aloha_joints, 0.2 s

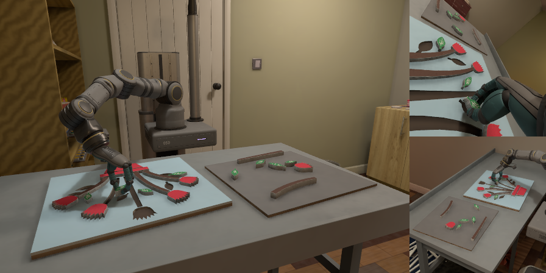R joints 58 75 54 50 -17 65 -82, 558 -239 43, 0 -1 -100, 65 76 0, 14, tips 13 26 104, 18 52 105, 3 53 105. Torso joints 522. Base. Camera 1211 -233 329, -92 32 -24, 33 94 -2
[1.020, 1.306, 0.949, 0.871, -0.290, 1.127, -1.423, 0.18, 0.013, 0.026, 0.104, 0.018, 0.052, 0.105, 0.003, 0.053, 0.105, 0.522, 0.000, 0.000, 0.000]

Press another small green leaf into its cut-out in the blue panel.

[1.021, 1.308, 0.949, 0.875, -0.290, 1.122, -1.422, 0.14, 0.013, 0.027, 0.104, 0.018, 0.051, 0.105, 0.003, 0.053, 0.105, 0.522, 0.000, 0.000, 0.000]
